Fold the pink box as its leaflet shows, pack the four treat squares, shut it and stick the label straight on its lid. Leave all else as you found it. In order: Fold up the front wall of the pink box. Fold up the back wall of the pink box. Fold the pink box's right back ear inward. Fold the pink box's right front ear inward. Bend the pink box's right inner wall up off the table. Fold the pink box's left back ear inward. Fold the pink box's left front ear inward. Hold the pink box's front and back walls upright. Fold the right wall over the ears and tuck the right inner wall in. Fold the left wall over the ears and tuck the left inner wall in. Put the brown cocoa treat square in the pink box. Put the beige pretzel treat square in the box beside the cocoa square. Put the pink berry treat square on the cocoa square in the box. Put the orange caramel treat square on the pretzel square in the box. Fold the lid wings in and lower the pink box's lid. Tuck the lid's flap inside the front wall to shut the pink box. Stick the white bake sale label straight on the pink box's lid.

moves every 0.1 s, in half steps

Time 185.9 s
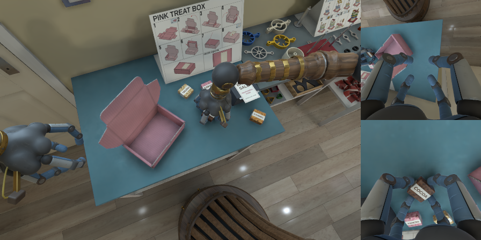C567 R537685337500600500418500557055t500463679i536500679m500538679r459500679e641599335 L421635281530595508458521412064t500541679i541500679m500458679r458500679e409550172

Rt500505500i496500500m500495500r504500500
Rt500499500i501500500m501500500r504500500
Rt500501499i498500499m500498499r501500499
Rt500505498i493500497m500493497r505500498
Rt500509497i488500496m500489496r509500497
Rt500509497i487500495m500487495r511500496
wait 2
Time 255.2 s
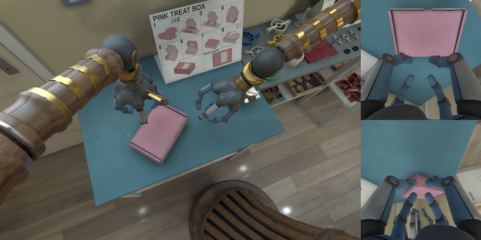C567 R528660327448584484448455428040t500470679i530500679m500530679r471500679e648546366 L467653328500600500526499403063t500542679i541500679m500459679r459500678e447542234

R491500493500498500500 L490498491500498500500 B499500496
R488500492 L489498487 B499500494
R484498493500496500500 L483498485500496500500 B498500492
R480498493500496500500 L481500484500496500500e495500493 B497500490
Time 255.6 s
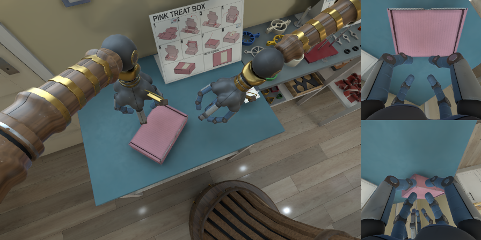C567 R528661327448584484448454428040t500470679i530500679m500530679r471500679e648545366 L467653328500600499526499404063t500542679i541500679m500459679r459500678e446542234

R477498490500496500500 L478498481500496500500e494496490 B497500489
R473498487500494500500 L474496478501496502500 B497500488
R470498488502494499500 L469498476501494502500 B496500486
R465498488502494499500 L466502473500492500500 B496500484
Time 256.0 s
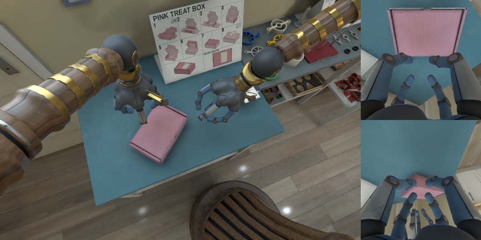C567 R528661327449584484448455427040t500470679i530500679m500530679r471500679e648545364 L467653328499600500526500403063t500542679i541500679m500459679r459500678e446540234

R463496487501494502500 L463500471500492500500 B496500483
R462498485501492502500 L462498470500494500500e485498473 B495500482
R460500485500492500500 L460498468500492500500e485498472 B495500480
R457498484500492500500 L457496465500492500500e483500472 B495500479
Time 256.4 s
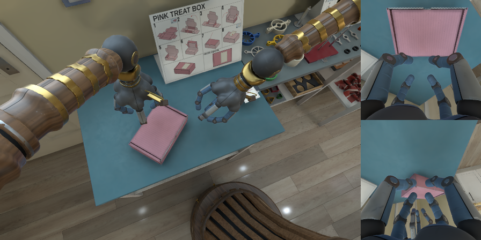C567 R528661327449584484448455427040t500470679i530500679m500530679r471500679e648543362 L467653328500600500526500404063t500542679i541500679m500459679r459500678e445540235

R455498483500492500500 L456500464500492500500e483504472 B494500478
R452498482500492500500 L454498464500490500500e482504470 B494500478
R453496484500490500500 L451494463500490500500e483498468 B494500477
R452500482500490500500 L451500461500492500500e481502469 B494500477
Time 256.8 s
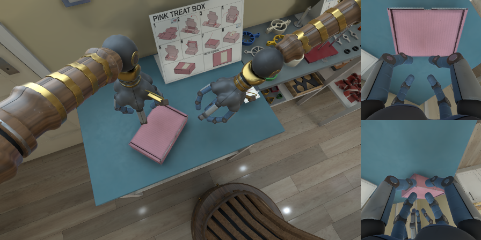C567 R528661327449584483448454428040t500470679i530500679m500530679r471500679e647541358 L467653328500600500527500404063t500542679i541500679m500459679r459500678e444539235

R450498483502492499500 L451500463500492500500e483500468 B494500476
R452500480500492500500 L452500461500490500500e481504467 B494501476
R450496483501490502500 L449494464500490500500e483498466 B493501476
R452502480500490500500 L452502461500490500500e481506469 B493500476
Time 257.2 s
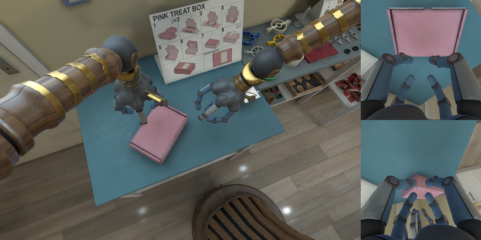C567 R528661327449584484448454428040t500470679i530500679m500530679r471500679e647540353 L467653328500600500526500403063t500542679i541500679m500459679r459500678e443538236

R450494483500490500500 L451496463500490500500e483496468 B494500476
R454500481500490500500 L453500462498490501500 B494500476
R452496487501492502500 L453494467500492500500 B494500477
R457502482500492500500e456518498 L457500465500492500500 B494500478
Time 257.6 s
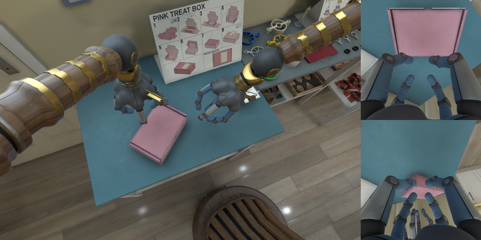C567 R528661327449584484448454428040t500470679i530500679m500530679r471500679e649540347 L467653328500600500526500403063t500542679i541500679m500459679r459500678e443536237

R457498484502492499500e456514498 L457498465500492500500 B495500479
R457496484503492501500e456514498 L459498467500492500500 B495500479
R460498485501492502500e463520497 L461498470500492500500 B495500480
R465498488500492500500 L464498473500492500500 B495500481
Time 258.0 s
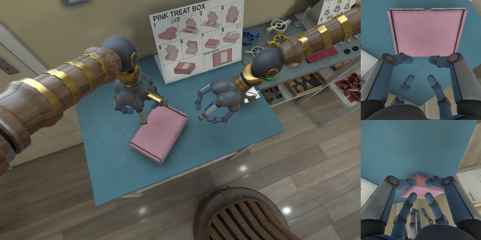C567 R528661327449584484448455427040t500470679i530500679m500530679r471500679e651542342 L467653328500600500526500403063t500542679i541500679m500459679r459500678e443536237

R469498486500494500500 L466496474500492500500 B495500483
R470500488500494500500 L471498475500494500500e492500486 B496500485
R472498489 L474498478501494502500 B496500486
R477498492501496502500 L475498480 B497500487
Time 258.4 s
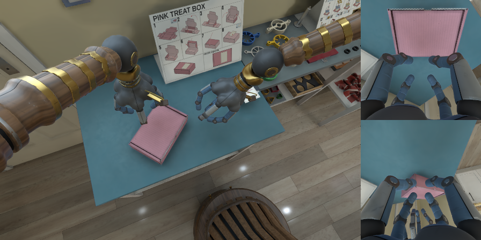C567 R528661327449585484448455428040t500470679i530500679m500530679r471500679e653545338 L467653328500600500526500403063t500542679i541500679m500459679r459500678e443534237

R480498493501496502500 L480498482498496501500 B497500489
R482498492500496500500 L483496485498496501500 B498500491
R487498494 L487498488500496500500 B498500492
R492498495500498500500e487508499 L490498491 B498500494
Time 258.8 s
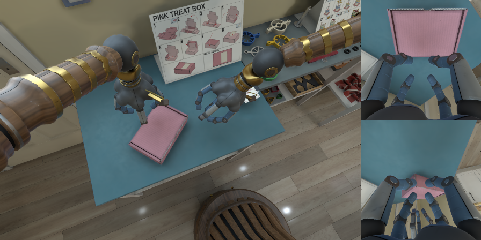C567 R528661327449584484448455428040t500470679i530500679m500530679r471500679e655548335 L468653328500600500526500403063t500542679i541500679m500459679r459500678e443534238

R496498495e491506499 L495498493 B499500496
R499498496 L498498494
hold
L502498499
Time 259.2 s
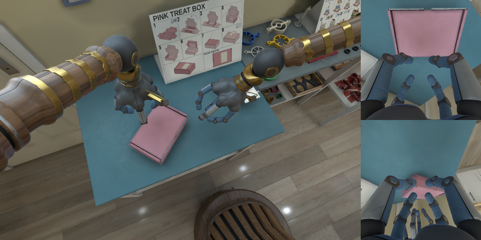C567 R528661327449584484448455428040t500470679i530500679m500530679r471500679e655547334 L468653328500600500526500403063t500542679i541500679m500459679r459500678e443535238

hold
hold
R515496501503498501500
R532492505503494501500
